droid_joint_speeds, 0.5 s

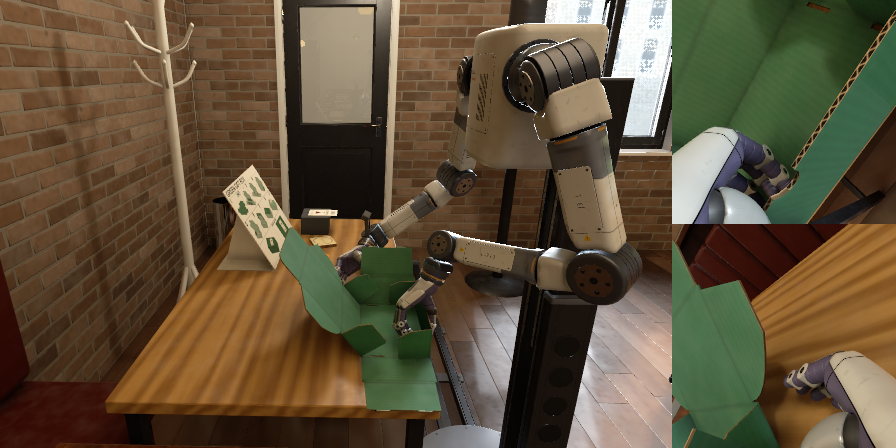R joints -4 27 -22 66 127 -53 -28, 393 -142 865, -17 97 -16, 97 14 -21, 96, tips 17 -11 123, 21 103 125, 4 106 125, -13 107 121, -27 101 104. L joints -20 13 -45 108 -28 -75 32, 238 82 822, -22 30 -93, -94 18 28, 27, tips 16 -26 123, 20 -64 123, 4 -73 125, -13 -68 122, -28 -70 109. Torso joints 905. Base. Camera 417 995 1413, 2 -94 -33, -100 -2 0

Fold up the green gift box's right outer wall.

[0.20, -0.05, -0.17, -0.14, -0.11, -0.12, 0.14, 0.00, 0.001, -0.002, -0.001, 0.000, 0.000, 0.000, 0.000, 0.000, 0.000, 0.000, 0.000, 0.000, 0.000, 0.000, 0.000, 0.00, 0.00, 0.00, 0.00, 0.00, 0.00, 0.00, 0.68, 0.000, 0.002, 0.001, 0.000, 0.000, 0.000, 0.000, 0.002, 0.001, 0.000, 0.006, 0.000, 0.000, 0.004, 0.000, 0.000, 0.000, 0.000, 0.000]
